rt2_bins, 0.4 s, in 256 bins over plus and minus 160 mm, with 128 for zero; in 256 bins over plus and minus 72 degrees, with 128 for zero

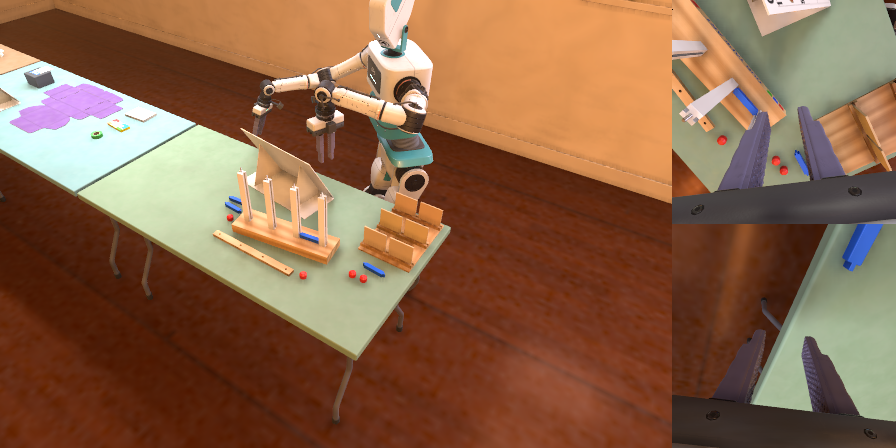R 658 -316 69, 29 0 -96, 53 84 16, 42. L 430 399 363, 0 0 -100, -92 -39 0, 32. Base. Camera 694 1839 1334, -15 -73 -66, -98 20 1

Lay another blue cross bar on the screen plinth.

0 94 207 129 129 149 116 172 128 128 128 128 128 128 192 128 128 128
